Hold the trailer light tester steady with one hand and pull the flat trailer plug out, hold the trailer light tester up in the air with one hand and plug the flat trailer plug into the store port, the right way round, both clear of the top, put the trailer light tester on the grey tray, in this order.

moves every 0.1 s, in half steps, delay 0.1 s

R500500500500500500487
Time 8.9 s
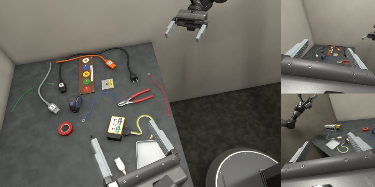C558 R528640393453507412414518547110e617589440 L485598285453507588584533542110e569619201

R500500484501502498500
R497502460504506497471
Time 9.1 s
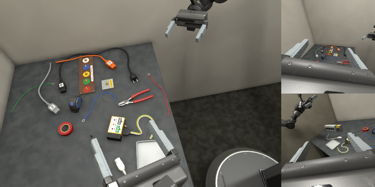C558 R528640392453507412414518547102e617589440 L485598285453507588584533542110e569619201

R494502433506510497500
R491502413509512496484
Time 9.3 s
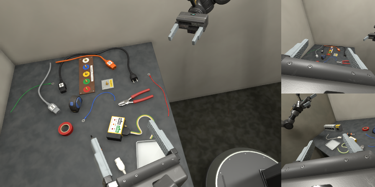C558 R528640387451509413415518550080e617589440 L485598286453507588584533542110e569619201

R490504398510514494500
R488510397511516492490
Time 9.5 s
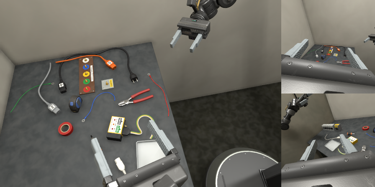C558 R527640377447513416418518554067e617589440 L485598285453507588584533542110e569619201

R490518398510516494500
R491526408510514494500
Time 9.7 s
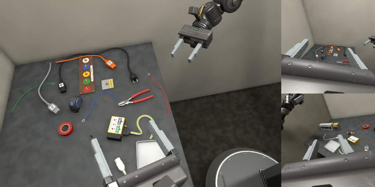C558 R525641366443517420422518560057e617590439 L485598285453507588584533542110e569619201

R494530424507510495500
R493524446506508497500
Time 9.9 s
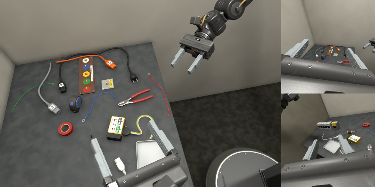C558 R524645357439521423425517564057e616595437 L485598285453507588584533542110e569619201

R497514469
R501506487
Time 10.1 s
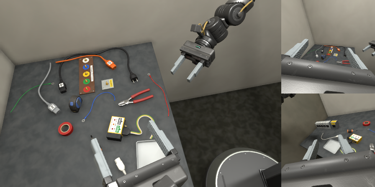C558 R524647352438523425427516566057e615600435 L485598285453507588584533542110e569619201

hold
hold
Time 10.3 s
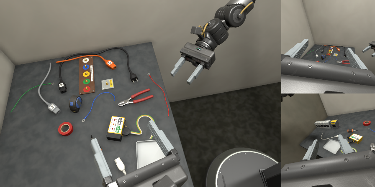C558 R524647351438523425427516566057e614601434 L485598285453507588584533542110e569619201

hold
B502500496
B507500485
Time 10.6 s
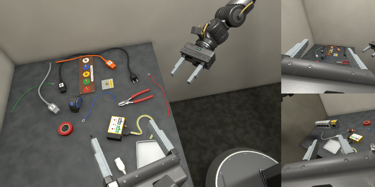C558 R524647351438523425427516566057e614601434 L485598285453507588584533542110e569619201

B514500469
R497502505 L495502504 B521499455
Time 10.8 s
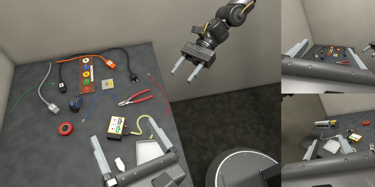C558 R524647353436523427428516568057e616601435 L484598288455507589585533541110e566619203

B527499442
L496502507 B531498434
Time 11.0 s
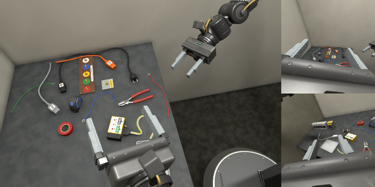C558 R525647361432523431432516572057e621601437 L480598298460507592587533536110e556619208

B533498430
R503498499500502500500 L504498502 B534498427
